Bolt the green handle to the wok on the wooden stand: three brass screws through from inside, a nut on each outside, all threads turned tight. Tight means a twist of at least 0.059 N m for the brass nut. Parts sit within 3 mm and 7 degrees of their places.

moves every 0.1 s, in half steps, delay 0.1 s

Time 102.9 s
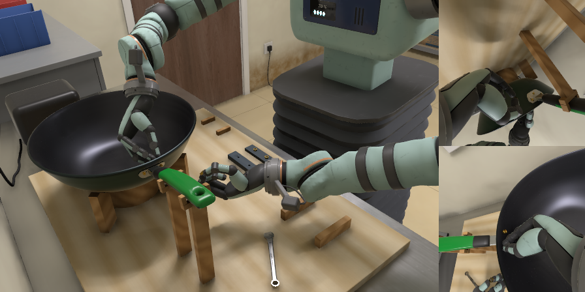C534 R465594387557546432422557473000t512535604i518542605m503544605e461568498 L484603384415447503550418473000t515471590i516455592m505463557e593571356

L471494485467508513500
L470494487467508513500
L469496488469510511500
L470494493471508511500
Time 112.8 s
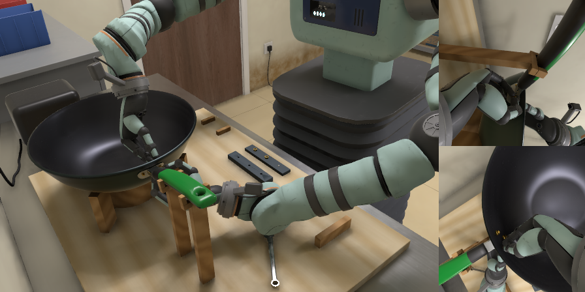C534 R465595387557547433451585518000t512537604i518541605m503543605e461559487 L468597383438434542579447531004t515472590i515450591m505463560e577580366

Rt501503499i500498499 L505494504560526451500i499497501m500500502
L503494502561526446500m500500501
Rt502504499 L503494502559524442500i500501500
L503494502553520444500
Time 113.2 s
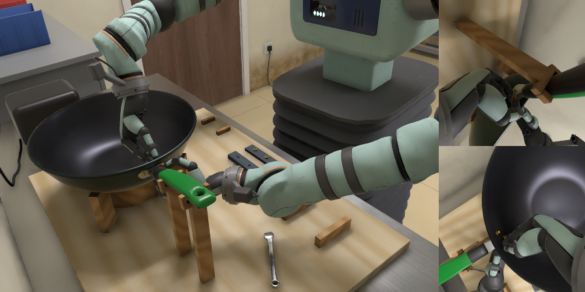C534 R465595387557547433451585518000t511537604i518542605m503543605e461559487 L468597383420446527551416485007t515474590i515447592m505463562e578564358

Ri499496499 L503494500531512466500
L503494500510504487500
hold
hold
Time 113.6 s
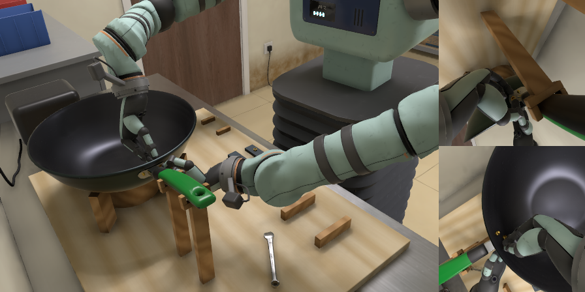C534 R465595387557547433451585518000t511537604i518542606m503543605e461559487 L468597383413456524537412470007t515474590i515447592m505463562e576556356

Lt500498500i500503500
L500498503t500496500i501505500
Li501505500
Lt500497501i501505500
Lt500498501i500505500
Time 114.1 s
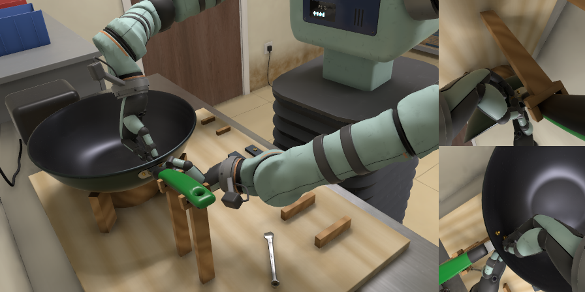C534 R465595387557547433451585518000t511537604i518542605m503543605e461559487 L468597383413456524537412471001t515471590i516452592m505463562e576556357

L503498502496500505500t500498500i500505499
L500498503475492526500t500500499i500501499
L499498502454482548500t500497497i501504497m500500499e517588521
L500498500442478556500t501493496i502507495m500500497
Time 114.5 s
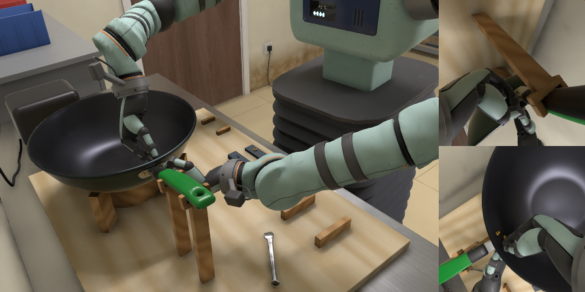C534 R465595387557547433451585518000t511537604i518542605m503543605e461559487 L468597383421445528554417489000t515471590i516454592m505464562e578566358

L500498500439476557500t501491495i502508495
Ri500495498 L501500498437474555500m500500497
Ri500496498 L501498498441474551500t501491496i500509495m500500497
L502496501464482530500
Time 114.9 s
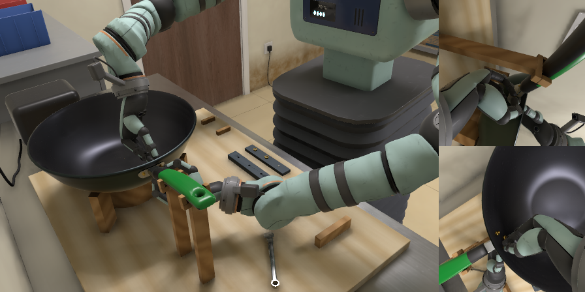C534 R465595387557547433451585518000t511537604i518542605m503543605e461559487 L468598383438434543578445529000t515470590i519455591m505463558e578578365

Lt501494497i498506497m500500497
Ri499496499 Lt501495498i498504498
Rt502504499 Lt501496498i498503499m500500498
Lm500500498
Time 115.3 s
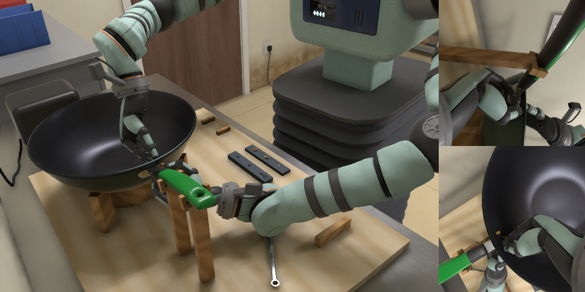C534 R465595387557547433451585518000t511537604i518542606m503543605e461559487 L468597383441433546581456539000t515471590i516455591m505463555e577582368

R503498500 Lt500497499i500502499m500500499
Lt500499500i501501500m500500501
L503494502t500501500i501499500
Lt499502500i500498500
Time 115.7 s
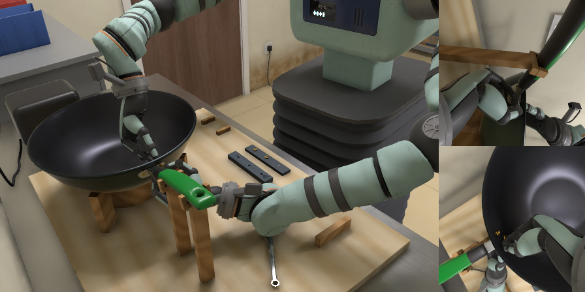C534 R465595387557547433451585518000t511537604i518542605m503543605e461559487 L468597383441433546581455538000t515471590i516454592m505463555e577582368

L502494501509504494500t500503500i500497500
L503494502535514474500t500504500i500497500
L503494502554524456500i500496501
L505494504560526448500t500501500i499496500
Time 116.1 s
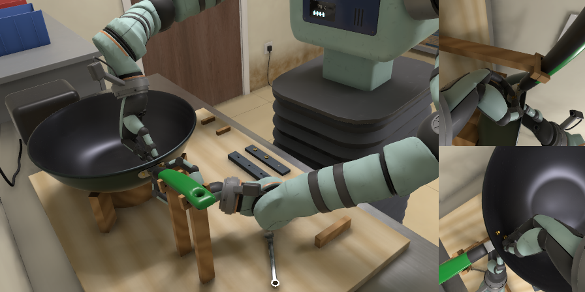C534 R465595387557547433451585518000t511537604i518542605m503543605e461559487 L468597383433435537574435517005t515475590i516451591m505463555e579577364

L506496502561524443500i499496500m500500503
L503496502558524441500t500499500i499498500m500500505
L502494501546518450500m500500505
L503494500523510473500m500500504
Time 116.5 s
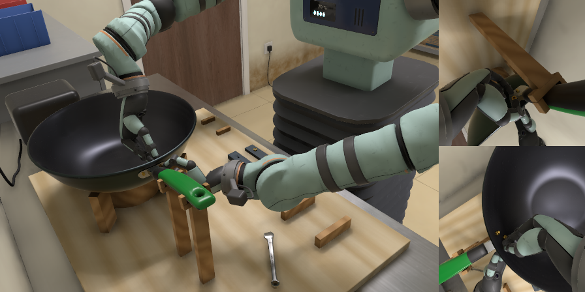C534 R465595387557547433451585518000t511537604i518542605m503543605e461559487 L468597383417451525544413477006t515474590i515448591m505464559e578563358

L502494501506504492500
L502496501
Lm500500501
Lt500496500i500504500
L503498502i500505500
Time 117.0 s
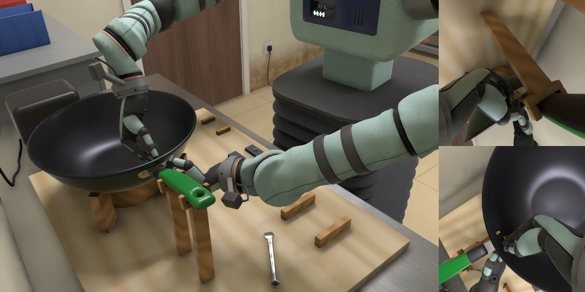C534 R465595387557547433451585518000t511537604i518542605m503543605e461559487 L468597383414456525537412471006t515474590i515448592m505464562e576556357

Lt500496500
L503498502t500497500i501505500
Lt500497500i501505500
Lt500497500i501505500
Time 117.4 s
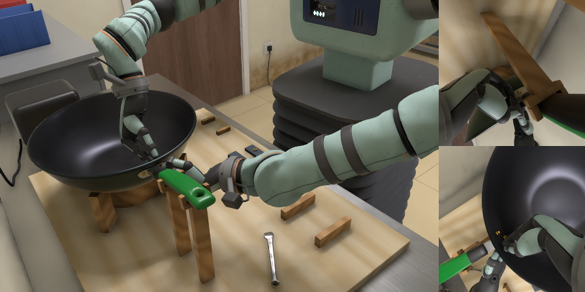C534 R465595387557547433451585518000t511537604i518542605m503543605e461559487 L468598383414456525537412471000t515470591i516453592m505464562e576556357

L500498503491496511500t500499498i500502498
L499498504469488534500t501495496i501505496m500500498
L499498502450480552500t501491494i502508494m500500497e515590524
L500498497442476556500
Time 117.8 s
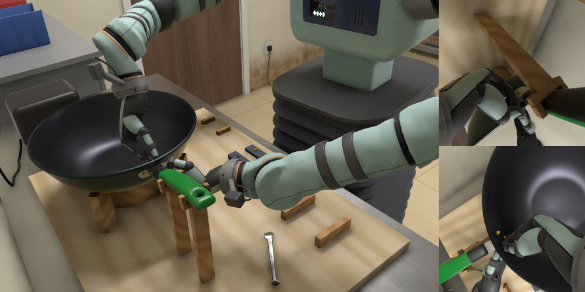C534 R465595387557547433451585518000t511537604i518542605m503543605e461559487 L468598383420446528552416487000t515471590i516454591m505464561e579568359

L500498497437474555500i500509495m500500497
L500498497437474553500t501491496m500500497
L500500500447476543500t501493497i498503499
Rt502504499i500497499 L502498501472486524500t501492497i498504499m500500497
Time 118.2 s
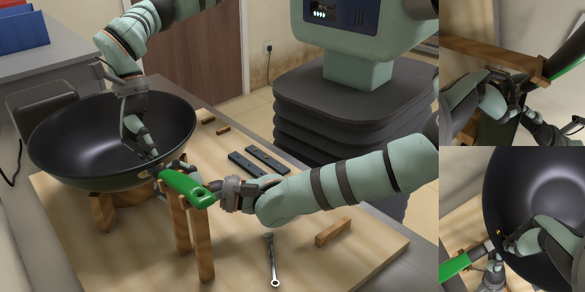C534 R465594387557547433451585518000t511537604i517540605m503543605e461559487 L468597383437434542577443527000t515467588i519460589m505464558e578579365

L502498501
Li499506497m500500497
Lt502491496i500507496
Lt502492497i500506497m500500498
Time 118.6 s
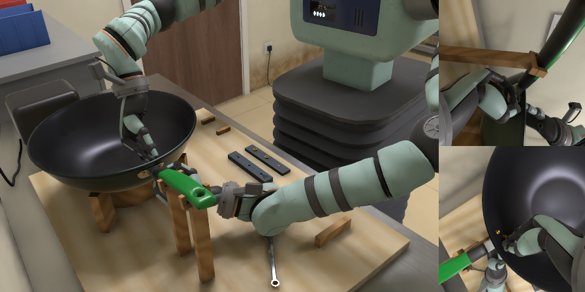C534 R465594387557547433451585517000t511537604i518539604m503543605e461559486 L468597383441434546581455539000t514467589i518459590m505463555e577582368

R502498501 Lt501497499i499501499m500500498
Lt501499500i500500499m500499499
L502496501i500500499m500499501
Lm500500503
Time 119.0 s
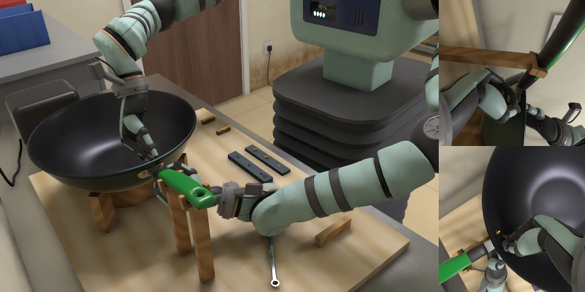C534 R465594387557547433451585518000t511537604i518538604m503543605e461559487 L468597383441434546581455539000t514467590i516458591m506463553e577582368

Lt501498499m500500503
hold
Lt501499499i500499500m500500502
L502494504t500503500i499494501
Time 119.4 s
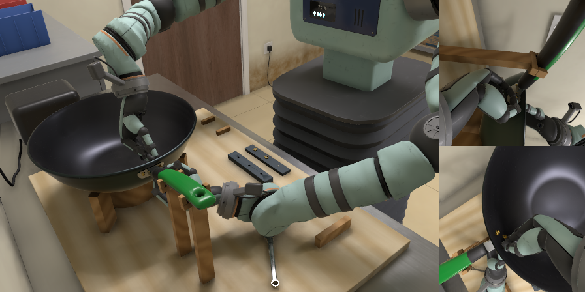C534 R465595387557547433451585518000t510537604i518539604m503544605e461559487 L468597383441434546581455539000t514467590i516458591m506463556e577582368

L502494504499500502500t501506500i499491501m500502504
L502496501500502500500t500506501i498491502m500502504
L502496501522510484500i499492501
L503496502549520462500i499494501m500500502
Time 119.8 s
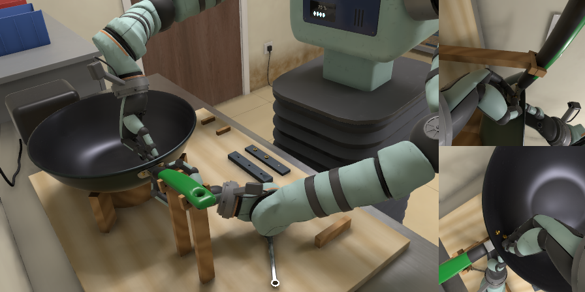C534 R465594387557547433451585518000t510537604i518539604m503544605e461559487 L469597383441433546581455538002t515471590i515450591m506465559e577582368

Rt503503499i499500500m500498499 L505496504559524449500i500498500m500498502
L505494504560524445500i500501500
L505492504558524444500
L503492502555522444500
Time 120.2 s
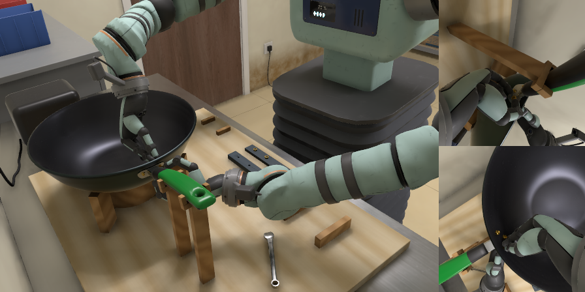C534 R465595387557547433451585518000t510538604i517540605m503544605e461559487 L468597383426441530562422500006t514473591i515446592m506464562e580571360

Ri500497499 L502494501538514461500
Ri500499499
hold
L503496502498502499500
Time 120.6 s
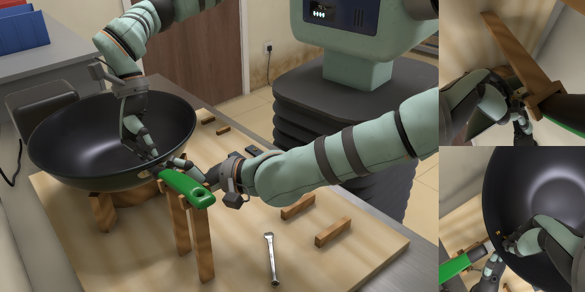C534 R465595387557547433451585518000t510537604i517540605m503544605e461559487 L468597383414456524537412471006t514473591i515447592m506463562e577557356

hold
L503496502500500500500
Ri500499499
Ri500501500 Lt500499500i500502500
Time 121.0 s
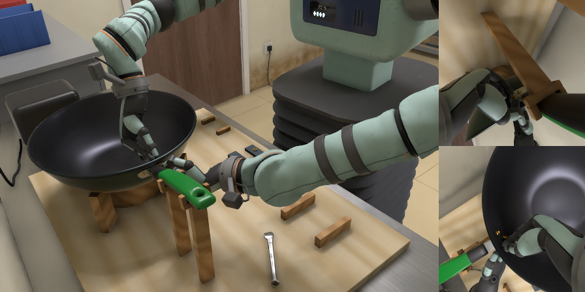C534 R465595387557547433451585518000t510537604i517539604m503544605e461559487 L468597383413456525536412470006t514473591i515447592m506463562e577556356

L500498503t501496500i501505500
L500500503i501505500
Ri500501500 Lt500496500i501505500
Lt500497500i501505500
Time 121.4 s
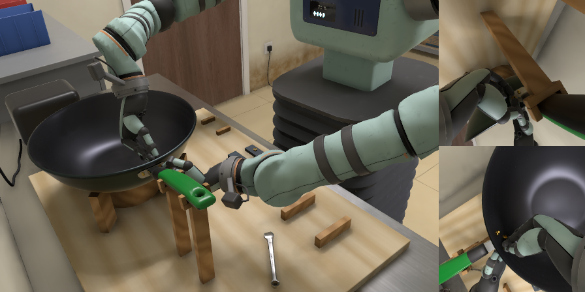C534 R465595387557547433451585518000t510537604i517538604m503544605e461559487 L468598383414456525536412470002t515471591i515451592m506463562e576556356

Lt500502500i501505500
L502496504499500502500t500500499i500501499
L499498504480494523500t500496497i500504497m500500499
L498498503458484546500t501493496i501505496m500500497
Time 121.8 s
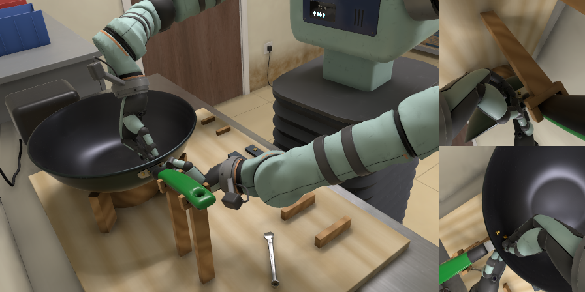C534 R465595387557547433451585518000t509537604i517538604m503544605e461559487 L468597383415454525539412473000t515471591i516454592m506463562e577560357

L500498500445478556500t501493496i501506496e514596531
Ri500499499 L501498498439476557500t501492496i501507496m500500497
Ri500501500 L500498500437472555500t501491496i501508495m500500497
L500498500439472554500
